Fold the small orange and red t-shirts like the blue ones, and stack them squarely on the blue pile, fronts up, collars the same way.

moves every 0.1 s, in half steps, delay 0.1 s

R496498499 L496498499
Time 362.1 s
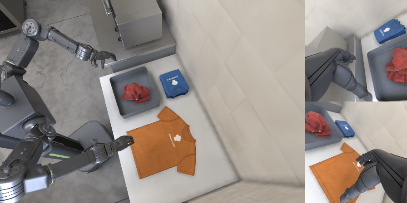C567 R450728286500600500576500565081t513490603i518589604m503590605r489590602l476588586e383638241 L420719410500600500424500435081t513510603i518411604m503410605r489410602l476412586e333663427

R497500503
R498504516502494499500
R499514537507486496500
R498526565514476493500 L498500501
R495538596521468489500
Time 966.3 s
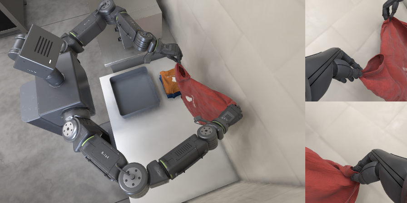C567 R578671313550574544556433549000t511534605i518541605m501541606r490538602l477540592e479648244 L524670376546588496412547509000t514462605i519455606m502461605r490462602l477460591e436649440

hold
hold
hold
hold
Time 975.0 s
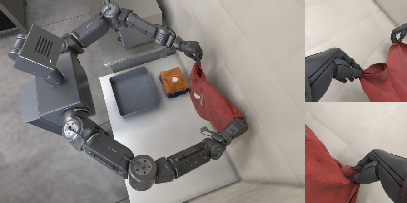C567 R589686305559567545553426541000t511534605i518541605m501541606r490538602l477540592e484654250 L547665373559576475429564529000t514462605i519455606m502461606r490462602l477460591e442650433

R496498501
hold
hold
R496498501
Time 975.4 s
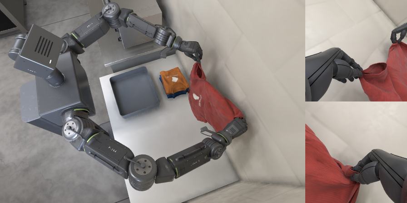C567 R589687305559567545553426541000t511534605i518541605m501541606r490538602l477540592e484654250 L547665373559576475429564529000t514462605i519455606m502461606r490462602l477460591e442650433

hold
hold
hold
hold
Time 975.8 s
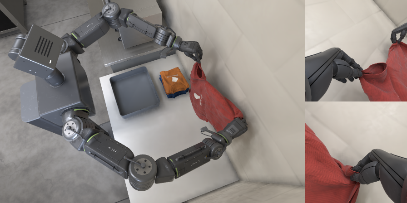C567 R589687305559567545553426541000t511534605i518541605m501541606r490538602l477540592e484654250 L547665373559576475429564529000t514462605i519455606m502461606r490462602l477460591e442650433

hold
hold
hold
L496500501500502500500
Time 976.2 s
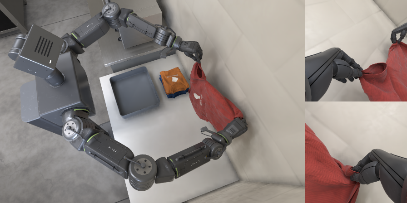C567 R589687305559567545553426541000t511534605i518541605m501541606r490538602l477540592e484654250 L547665373559576475429564529000t514462605i519455606m502461606r490462602l477460591e442650433

hold
hold
hold
hold
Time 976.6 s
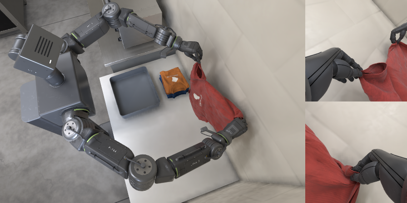C567 R589687305559567545553426541000t511534605i518541605m501541606r490538602l477540592e484654250 L547666373559577475429564530000t514462605i519455606m502461606r490462602l477460591e442649433

hold
hold
hold
hold
hold
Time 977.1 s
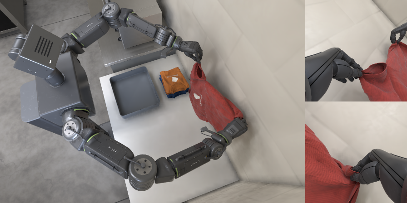C567 R589687305559567545553426541000t511534605i518541605m501541606r490538602l477540592e484654250 L547666373559577475429564530000t514462605i519455606m502461606r490462602l477460591e442649433

hold
Re502522499
Re501536494
Re497548489
Re500546492 L494498501
Re499546496 Le500498498
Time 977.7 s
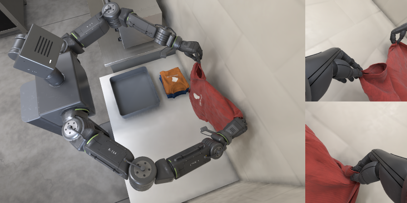C567 R589687305559567545553426541000t511534605i518541605m501541606r490538602l477540592e484658248 L547666373559577475429564530000t514462605i519455606m502461606r490462602l477460591e442649433

Re500542500 Le500498498
Re501536502
Re501536504
Re499536504
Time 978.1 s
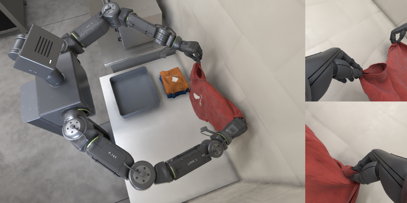C567 R589687305559567545553426541000t511534605i518541605m501541606r490538602l477540592e483665247 L547665373559577475429564530000t514462605i519455606m502461606r490462602l477460591e442649433

Re502538507 L496498501
Re499536506
Re500536508
Re502538511
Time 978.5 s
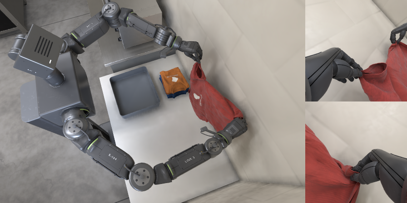C567 R589687305559567545553426541000t511534605i518541605m501541606r490538602l477540592e483669247 L547665373559577475429564530000t514462605i519455606m502461606r490462602l477460591e442649433

Re501542513
Re501544515
hold
hold
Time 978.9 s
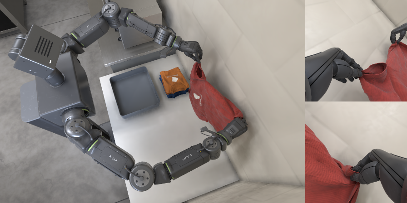C567 R589687305559567545553426541000t511534605i518541605m501541606r490538602l477540592e482675247 L547665373559577475429564530000t514462605i519455606m502461606r490462602l477460591e442649433

hold
hold
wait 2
R495498505 L495500505
R495498511 L494498509500498500500 B500499498
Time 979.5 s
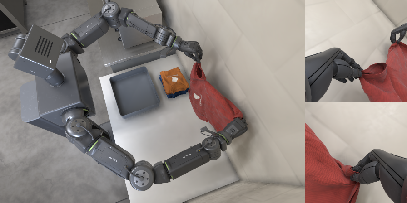C567 R589687305559567545553426541000t511534605i518541605m501541606r490538602l477540592e482677248 L547665373559577475429564530000t514462605i519455606m502461606r490462602l477460591e442649433

R495498521500498500500 L490498516 B500498495
R497496530500496500500 L486498525500496500500 B501497492
R496496540500494500500 L484498533500494500500 B501497490
R495498552500494500500 L481500545500494500500 B501496488
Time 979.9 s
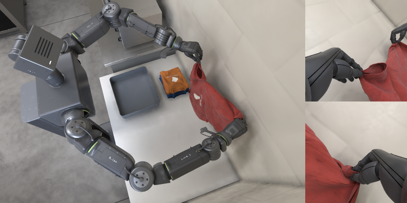C567 R589687304559567545553426540000t511534605i518541605m501541606r490538602l477540592e482677247 L547665372559577475429564530000t514462605i519455606m502461606r490462602l477460591e443649433

R494498565500494500500 L478500554500492500500 B501495485
R494496575500492500500 L473498561500492500500 B501494483
R494496583500490500500 L471498567500490500500 B501493481
R495496589500490500500 L470500573500490500500 B501492480
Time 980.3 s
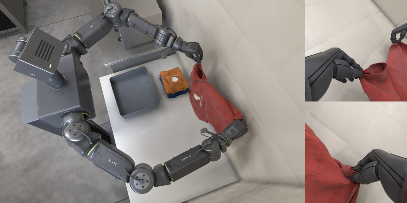C567 R589687303560567544554426540000t511534605i518541605m501541606r490538602l477540592e482676245 L547665372559577474429564530000t514462605i519455606m502461606r490462602l477460591e444650434

R493496597500490500500 L468500579500490500500 B502492478
R493496603500488498500 L467500585500490500500 B502492477
R494498608500488498500e530508563 L464498588500488500500e449500547 B502491476
R493498612500486500500e529508567 L463498592500488500500e447500549 B501491476
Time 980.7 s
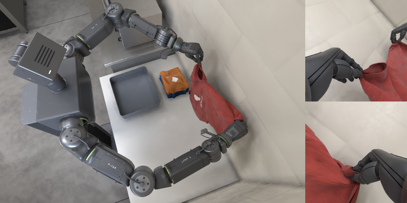C567 R589687302560567544554426540000t511534605i518541605m501541606r490538602l477540592e483676243 L548665371559577474430564530000t514462605i519455606m502461606r490462602l477460591e445651435

R493496612500486500500e530506569 L461498593500486500500e444500550 B501491475
R491496613500486500500e530502571 L461498593500486500500e441502547 B502491475
R493496614500488500500e528500571 L461498593500486500500 B502491475
R495498614500488500500 L465500592500488500500 B502491476
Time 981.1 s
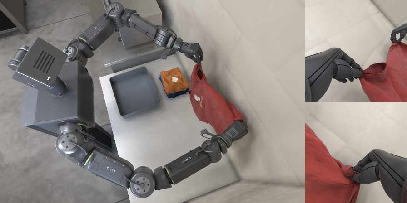C567 R589687302559567544554426540000t511534605i518541605m501541606r490538602l477540592e483676242 L547665371559576474430565530000t514462605i519455606m502461606r490462602l477460591e446652436

R496496610500488500500 L466500588500488500500 B501491476
R493496605499488498500 L466498587500488500500 B502492477
R492496599499488498500 L466498580500488500500 B501493478
R492496593500490498500 L469498575500490500500 B501493480
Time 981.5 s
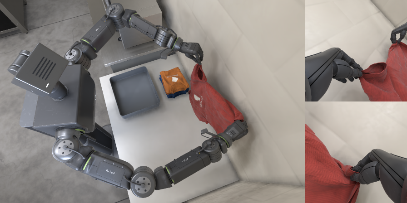C567 R589687302560567544554426540000t511534605i518541605m501541606r490538602l477540592e483676243 L547665371559576474430565530000t514462605i519455606m502461606r490462602l477460591e446653436

R493496587500490500500 L472500571500490500500 B501493482
R494496577500492500500 L475500562500492500500 B502494484
R494498566500492500500 L478500554502492500500 B501495486
R496498557500494500500 L480500547 B501496488
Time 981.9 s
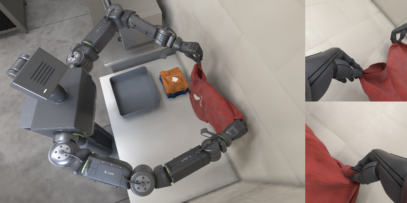C567 R589687303560567544554426540000t511534605i518541605m501541606r490538602l477540592e483676244 L547665372559576474430565530000t514462605i519455606m502461606r490462602l477460591e445654436

R494498548500494500500 L482498539500496500500 B501497491
R493496535 L485496529500496500500 B501497493
R494496525 L489498518
L494498509 B500499498
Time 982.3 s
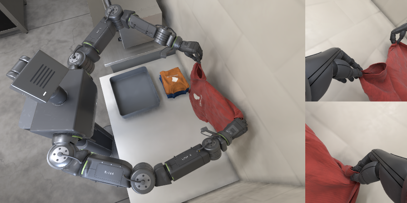C567 R589687304559567545554426540000t511534605i518541605m501541606r490538602l477540592e483676246 L547665373559576475430564530000t514462605i519455606m502461606r490462602l477460591e444654435

hold
R494498501
hold
hold
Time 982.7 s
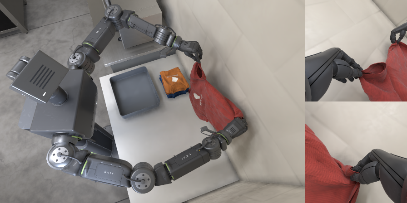C567 R589687305559567545554426540000t511534605i518541605m501541606r490538602l477540592e483675246 L547665373559577475429564530000t514462605i519455606m502461606r490462602l477460591e444654435

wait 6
R495506497 L499498494
R495518495 L503498488
R496536493 L507500481
R494548490 L506504477
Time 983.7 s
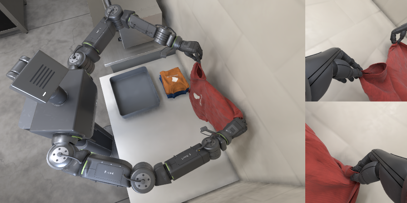C567 R589688305559567544554426540000t511534605i518541605m501541606r490538602l477540592e483676246 L547665373559577475430564530000t514462605i519455606m502461606r490462602l477460591e444654435

R491554487 L502506476502502500500
R485554486500500500500 L494510476501506502500
R476552482500500502500 L481514477503510505500
R468548480 L471520476503514505500
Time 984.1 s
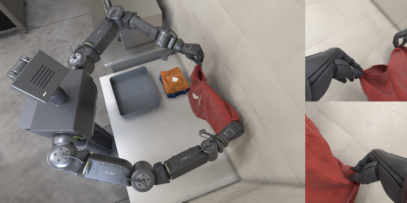C567 R589696303559567545554426540000t511534605i518541605m501541606r490538602l477540592e482682247 L548666370559577475430564531000t514462605i519455606m502461606r490462602l477460591e447654434

R461542476497502503500 L461526474504516507500
R455536475497502503500 L458532471504516507500
R453532472497502503500 L456534471504516507500
R451530472 L454536470504516507500
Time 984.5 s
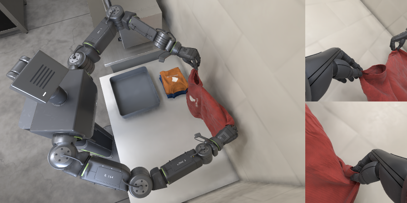C567 R584703300559568543555427541000t511534605i518541605m501541606r490538602l477540592e479686240 L543670366554579472430561537000t514462605i519455606m502461606r490462602l477460591e445654435

R451528472499502504500 L453536472504514507500
R451526472 L453536472502514507500
R451524472497502503500 L453536472503514505500
R453524472 L455534473503514505500
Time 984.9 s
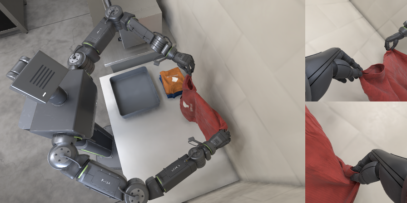C567 R576708295558570542557428541000t511534605i518541605m501541606r490538602l477540592e474684228 L536677361548582469431557545000t514462605i519455606m502461606r490462602l477460591e443656436

R453526472497500503500 L455534473503514505500
R453528472 L455536473504514507500
R453530474499500504500 L455538473503514505500
R455532475497502503500 L454538470503512505500
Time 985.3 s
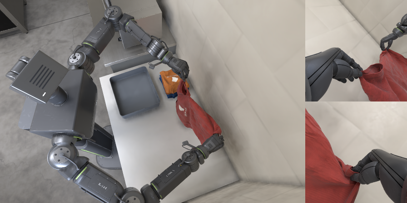C567 R569713291557571541558430541000t511534605i518541605m501541606r490538602l477540592e470683221 L529683357544584468433554551000t514462605i519455606m502461606r490462602l477460591e442657437

R455534475497502505500 L455538473501512502500
R455536475 L455538473501510502500
R455538475497502505500 L455538473501510502500
R457538475 L455538473501510502500
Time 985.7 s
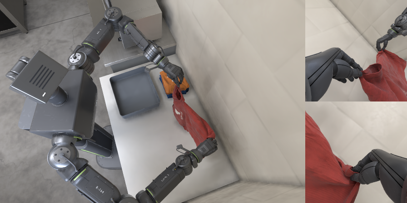C567 R564718288556573539560432542000t511534605i518542605m501541606r490538602l477540592e467683217 L523688353541585466435553555000t514462605i519455606m502461606r490462602l477460591e441659437

R457538473497502505500e479500476 L455538473501510502500e500512500
R457538475e477502476 L457540473501510502500e500514500
R457538475497500505500e479502478 L457540473501510502500e504516499
R457540475497502505500e475508477 L457542473501510502500e500520498
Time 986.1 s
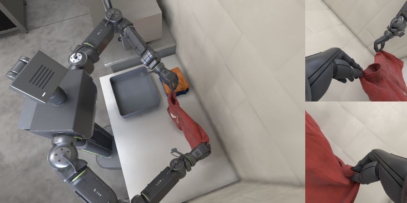C567 R557724283555575537562434542000t511534605i518542605m501541606r490538602l477540592e463683213 L517694349538586465438552558000t514462605i519455606m502461606r490462602l477460591e441662438

R457540475497502505500e474510479 L457540473502510500500e502522499
R457540475497502505500 L457542475502510500500e503522497
R457540475 L457542475501510502500e503524497
R459538475497500503500 L459542475501508502500e502524499
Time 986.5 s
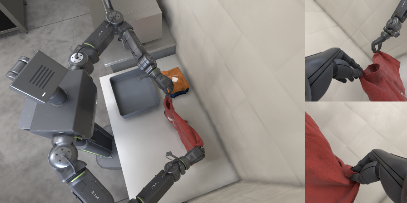C567 R551731280553577536564436542000t511534605i518542605m501541606r490538602l477540592e459684209 L511701345536586464440551562000t514462605i519455606m502461606r490462602l477460591e440665438

R464534479497500503500 L464534479500508502500e503522497
R473526483497500503500 L471526483500506500500e502514499
R482516489 L480516489e503510497
hold
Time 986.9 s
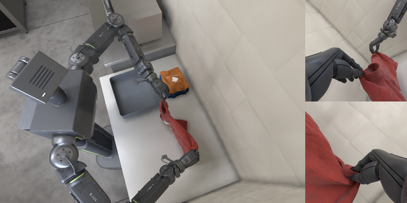C567 R545736276552578534565438543000t511534605i518542605m501541606r490538602l477540592e455686207 L505707342533587463442550565000t514462605i519455606m502461606r490462602l477460591e440668437

hold
hold
hold
hold
